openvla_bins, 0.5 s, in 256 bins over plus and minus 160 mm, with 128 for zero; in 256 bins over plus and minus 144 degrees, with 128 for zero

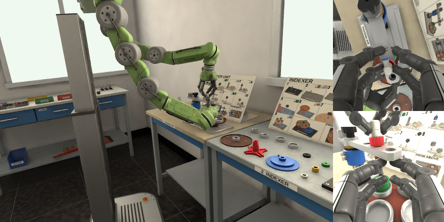R 255 -17 1273, 29 -24 93, 95 0 -30, 3, tips 18 -10 147, 18 9 146, -18 10 147, -18 -10 147. L 236 -103 1303, 0 86 51, 98 -10 16, 9, tips 19 13 147, 18 -13 146, -18 -13 147, -18 13 147. Base. Camera 455, -8 -96 -26

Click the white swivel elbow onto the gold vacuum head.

128 128 128 128 128 128 6 128 128 128 128 128 128 128 128 128 128 128 128 128 131 128 128 128 128 19 128 128 128 128 128 128 128 128 128 128 128 128 128 128 128
